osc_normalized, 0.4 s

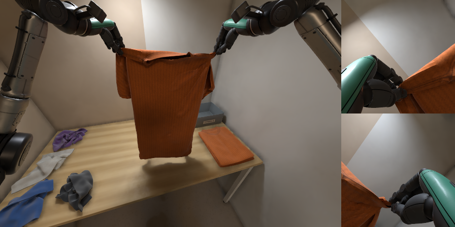R 587 -186 679, 56 15 -82, 79 22 58, 0, tips 14 43 123, 23 52 126, 5 41 122, -12 47 122, -28 49 109. L 587 193 680, 56 -14 -82, -79 20 -58, 0, tips 18 -43 125, 22 -58 127, 4 -46 125, -12 -46 121, -28 -49 109. Base. Head 0 34. Camera 88 -2 727, 82 0 -57, 0 -100 0

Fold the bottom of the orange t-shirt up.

[0.002, 0.000, -0.001, 0.000, 0.000, 0.000, 1.00, 0.000, 0.000, 0.000, 0.000, 0.000, 0.000, 0.000, 0.000, 0.000, 0.000, 0.000, 0.000, 0.000, 0.000, 0.000, 0.002, 0.000, -0.001, 0.000, 0.000, 0.000, 1.00, 0.000, 0.000, 0.000, 0.000, 0.000, 0.000, 0.000, 0.000, 0.000, 0.000, 0.000, 0.000, 0.000, 0.000, 0.000, 0.369, 0.012, 0.126, 0.000, 0.000]
